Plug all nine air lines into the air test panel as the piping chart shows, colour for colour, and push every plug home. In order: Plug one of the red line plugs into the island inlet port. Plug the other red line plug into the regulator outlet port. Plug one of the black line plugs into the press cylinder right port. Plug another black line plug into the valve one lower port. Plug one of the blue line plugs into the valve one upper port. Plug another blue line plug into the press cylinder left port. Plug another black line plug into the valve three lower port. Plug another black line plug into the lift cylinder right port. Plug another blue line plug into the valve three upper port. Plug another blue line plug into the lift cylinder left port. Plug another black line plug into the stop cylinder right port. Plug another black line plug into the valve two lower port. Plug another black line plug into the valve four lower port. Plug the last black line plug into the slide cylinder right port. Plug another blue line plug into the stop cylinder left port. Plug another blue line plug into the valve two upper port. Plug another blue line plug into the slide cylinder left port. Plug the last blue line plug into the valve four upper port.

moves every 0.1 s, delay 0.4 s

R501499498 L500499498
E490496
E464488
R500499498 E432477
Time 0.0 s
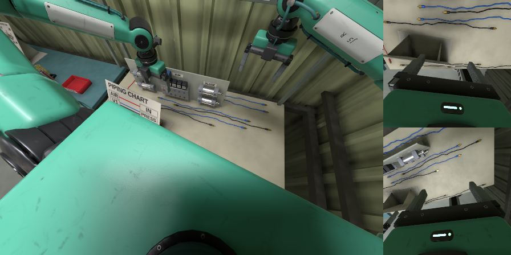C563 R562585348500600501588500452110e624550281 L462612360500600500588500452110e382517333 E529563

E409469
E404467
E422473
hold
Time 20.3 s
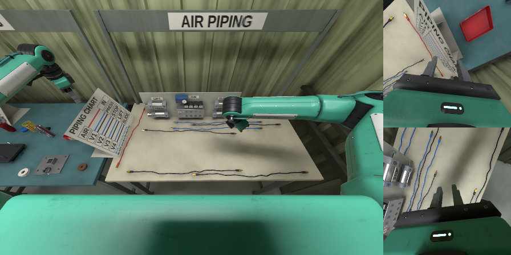C553 R563634351544587524549500413024e627567311 L353612378495600499426497567050e352564285 E500553

L501498499
L502498499500501501500
L505497501500508502500
L507495502499515504500e504495508
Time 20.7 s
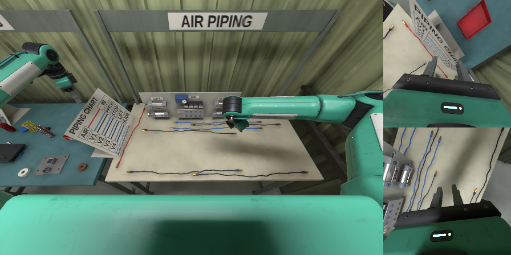C553 R563634351543587524549500413024e627567311 L354611379492600498433496574050e352564286 E500553

L509495503498519505500
L509494503498519505500
L509495503499518505500
L509494503499519505500
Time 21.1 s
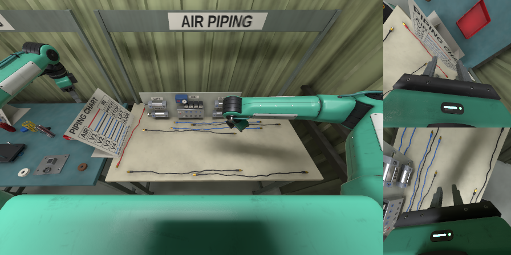C553 R563634351544587524549500413024e627567311 L355611379491600498436495577050e353564286 E500553

L509495503498519505500
L509495503498518505500
L509495504499518505500
L508494504499519505500
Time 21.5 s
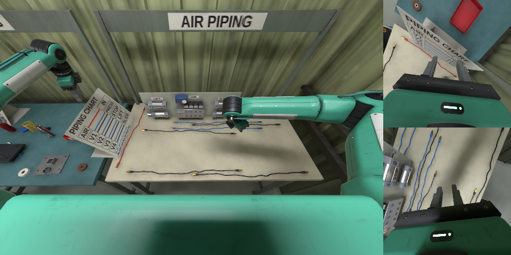C553 R563634351544587524549500413024e627567311 L359609381482598500464494593050e354562289 E500553

L509494503498519505500
L509495503498519505500e503495505
L509495504498518505500
L509494504499518504500
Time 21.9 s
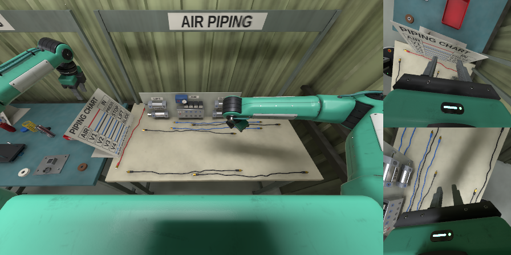C553 R563634351544587524549500413024e627567311 L361608383476597503488494599050e355562290 E500553

L509495504500519504500
L507496503500519504500
L505498503501519503500
L503498503502519502500
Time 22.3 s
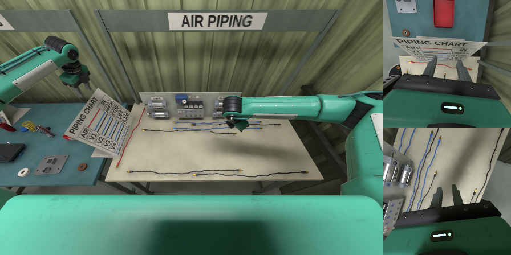C553 R563634351544587524549500413024e627567311 L365606385470595507517497599050e355560291 E500553

L503499502502519502500
L503499503503519502500
L503499503503519502500
L503499502503518502500e496497494
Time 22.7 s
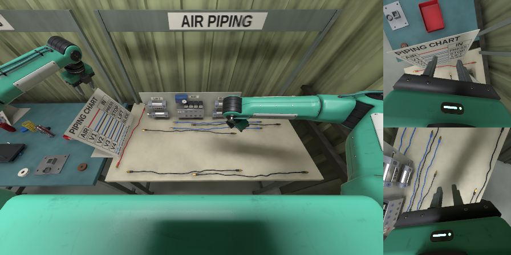C553 R563634351543587524549500413024e627567311 L368605387469594516544499590050e354560290 E500553

L504499502503519502500
L504499503503519502500
L504499503502519502500
L504499503502519502474
